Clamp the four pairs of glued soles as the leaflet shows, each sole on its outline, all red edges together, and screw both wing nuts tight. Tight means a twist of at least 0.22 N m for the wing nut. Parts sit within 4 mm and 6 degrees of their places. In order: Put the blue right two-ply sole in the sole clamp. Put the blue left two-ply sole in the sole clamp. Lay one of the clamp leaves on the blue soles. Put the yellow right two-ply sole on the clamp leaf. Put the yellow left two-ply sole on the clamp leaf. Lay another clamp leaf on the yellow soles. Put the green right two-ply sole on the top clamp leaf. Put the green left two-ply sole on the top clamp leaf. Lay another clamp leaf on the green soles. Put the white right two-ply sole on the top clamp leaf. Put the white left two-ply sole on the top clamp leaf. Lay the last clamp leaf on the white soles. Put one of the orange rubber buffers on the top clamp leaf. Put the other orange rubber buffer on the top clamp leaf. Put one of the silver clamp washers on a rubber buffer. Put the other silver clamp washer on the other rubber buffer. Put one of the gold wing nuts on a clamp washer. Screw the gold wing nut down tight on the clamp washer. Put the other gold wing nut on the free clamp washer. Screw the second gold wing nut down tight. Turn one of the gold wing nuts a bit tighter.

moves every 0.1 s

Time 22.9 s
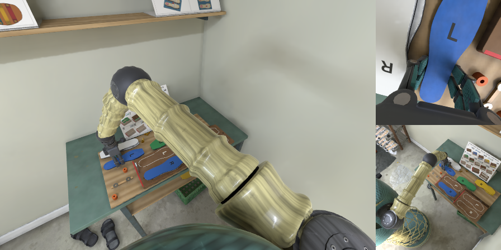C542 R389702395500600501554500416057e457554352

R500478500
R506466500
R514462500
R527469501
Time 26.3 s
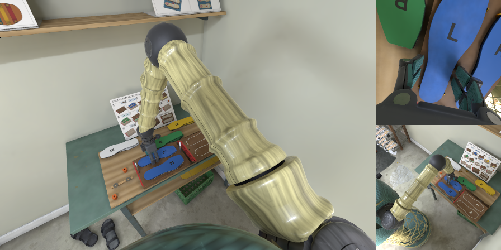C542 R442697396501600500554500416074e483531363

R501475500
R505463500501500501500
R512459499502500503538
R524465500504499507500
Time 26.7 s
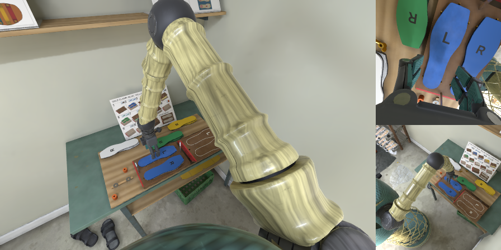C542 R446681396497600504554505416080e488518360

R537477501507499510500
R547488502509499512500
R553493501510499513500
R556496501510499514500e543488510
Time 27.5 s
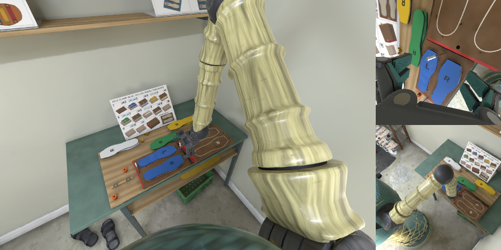C542 R492674396460585534546551427112e522505364

R557496501515502509500
R557496502516504508500
R557496502516505507500e538518514
R557496503517505506500e540521514
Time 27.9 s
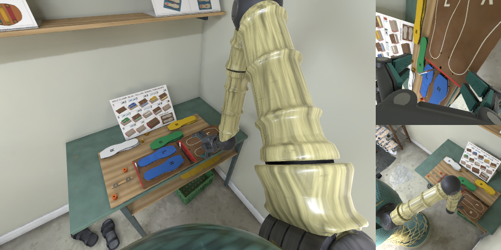C542 R517671396453569555535571439112e539510369

R556496502517505505500e545525513
R555496502517506505500e548526511
R550497502516506505500
R537498502512504503500
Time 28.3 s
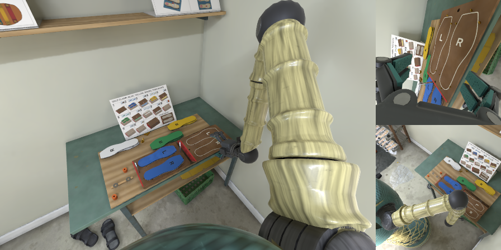C542 R540670396454551573525586456112e559520373

R523499502507502502500
R511500500503502501500
hold
R500499500
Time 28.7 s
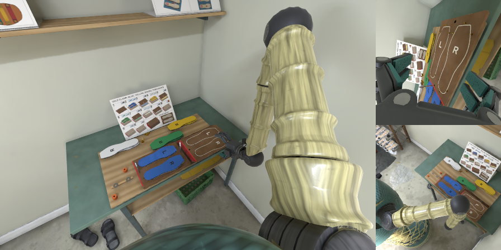C542 R544669396455547576524588459112e567524374

hold
R500501500501500500460
R499508498505500502460
R500515496509500505460
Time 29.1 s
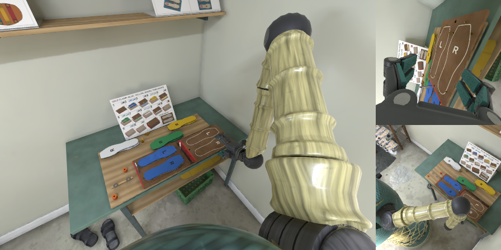C542 R544672396454542578522591464086e569527375

R503523495512500508460
R505528493515500510460e530569513
R506529491517500510463e533575508
R504528491517500510500e546572498
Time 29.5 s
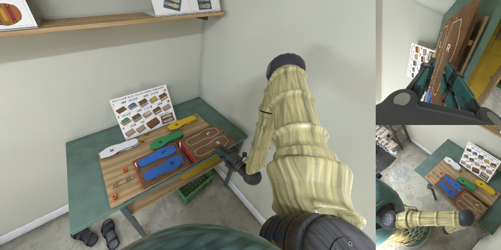C542 R546684393450518585509598485021e581554379

R503524494514500509500e540562493
R503519497512500507500e530548492
R498513503508500504500
R494505509
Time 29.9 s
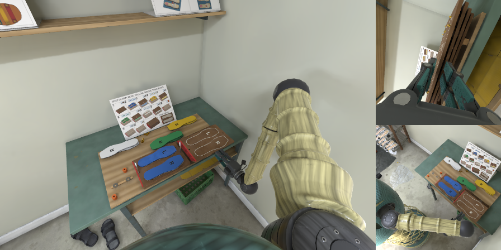C542 R545691393450500587501600500021e594576376

R492501511
R493499510e513499495
R496499506
R499500502500500500479
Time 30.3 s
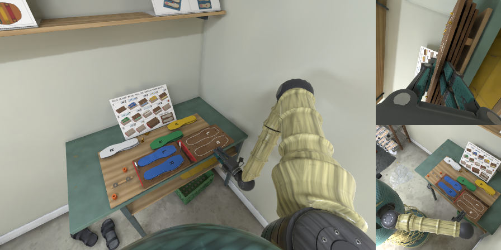C542 R543690397450500587501600500021e596576375

hold
hold
hold
hold
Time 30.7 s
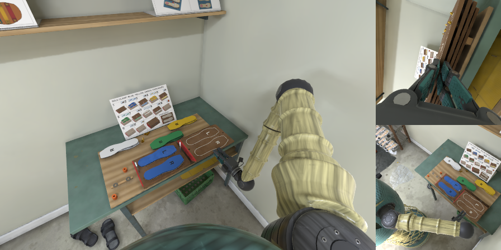C542 R543690397450500587501600500007e597576375

hold
hold
hold
hold
R499499499
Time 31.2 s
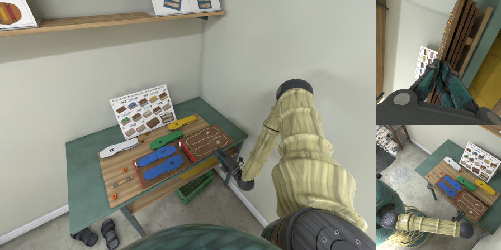C542 R543690397450500587501600500008e597576375

hold
hold
R503499493
R506499488
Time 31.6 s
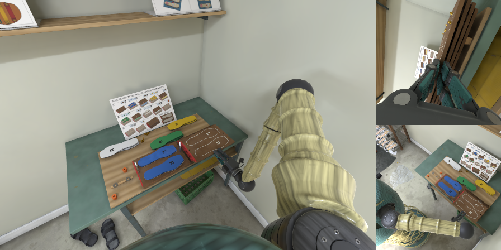C542 R544690395450501587501600500008e597576375

R508499486
R508499487e515503493
R504499492e516501493
R501499497500500500512e506501497
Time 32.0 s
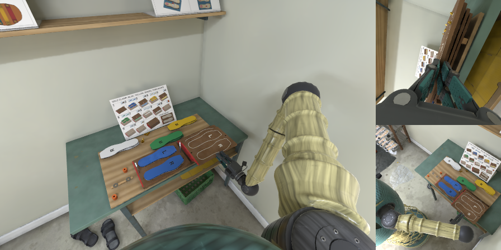C542 R547691391450501587501600500008e602577372

hold
R500499500
hold
R500500500
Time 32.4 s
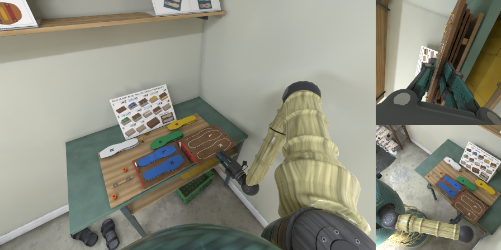C542 R547690391450501587501600500020e602577372

R496500505
R492500510
R490500512
R492500511
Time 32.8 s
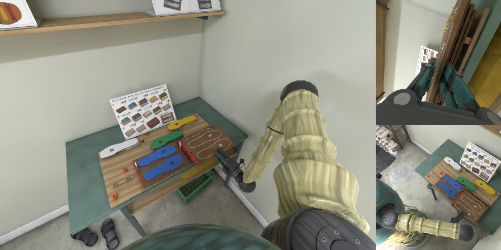C542 R544690395450500587501600500020e600576373

R496499507
hold
hold
R499500499500500500480
hold
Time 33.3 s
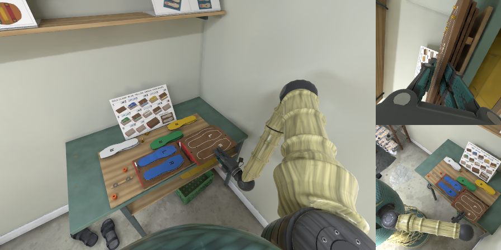C542 R543690397450501587501600500020e600576374

hold
R500499500
hold
hold
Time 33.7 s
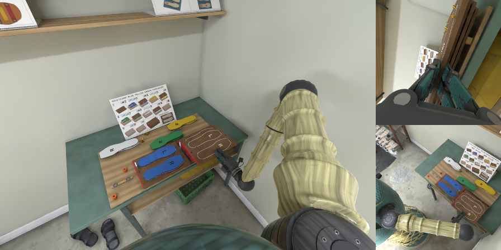C542 R543690397450501586501600500008e600576374

hold
R499491499
R499481499
R500469500
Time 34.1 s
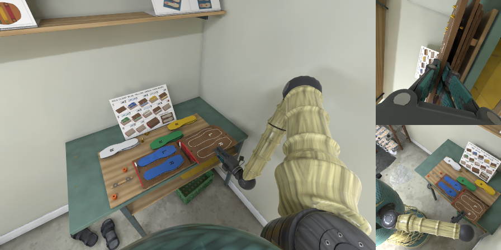C542 R543685396450502586501600498008e601572373

R499461499
R494461498
R487466496
R476477492502499501500
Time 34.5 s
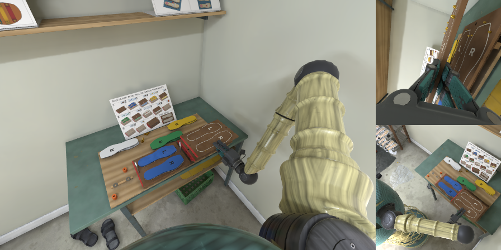C542 R540670396450502587501600499008e604557370

R466488488
R458495484e478515512
R454498483e471517515
R452499482501499501500
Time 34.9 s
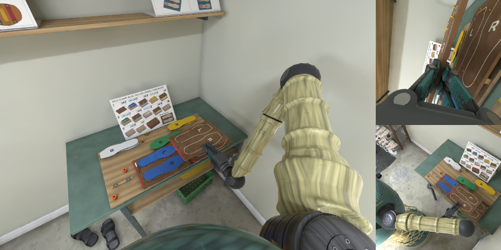C542 R521669389450501587501600500008e595561375

R452500482
R452499482502498501500
R452499482
R452500482e481527507
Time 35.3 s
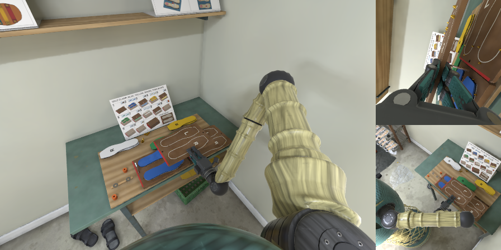C542 R500669382449499586500600501008e581570381

R452499482
R454499482501498501500
R453499482e474527504
R454500483e482532501
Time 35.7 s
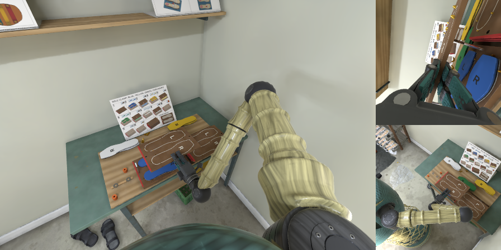C542 R479670375449499586500600501008e571582384

R461499485501499501500e476524502
R471499489e476515502
R481499493
R491499496
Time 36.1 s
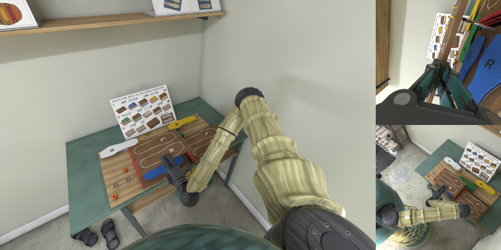C542 R468669371448499585499600501008e562589385

hold
hold
R500499500502500501500
hold
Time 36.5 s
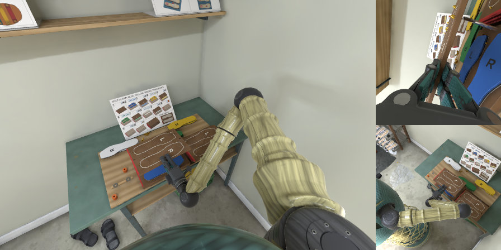C542 R467669371448498585499600502008e561590385

hold
R499502500
R498505500500500500500
R496508500500501500500
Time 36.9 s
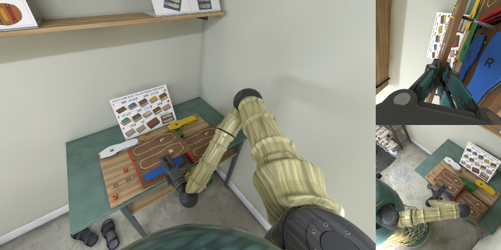C542 R467671371448499585499600501008e560591385

R495510500501502500500
R497510499
R499508499
R500506500e503509498
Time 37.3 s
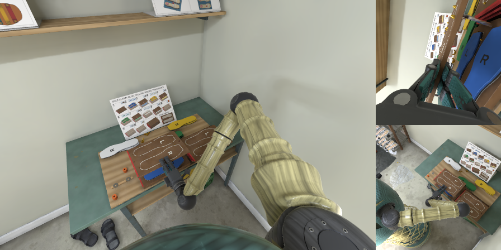C542 R466675371449497586499600502008e557595385

R499506500e508512497
hold
hold
hold
R498502499
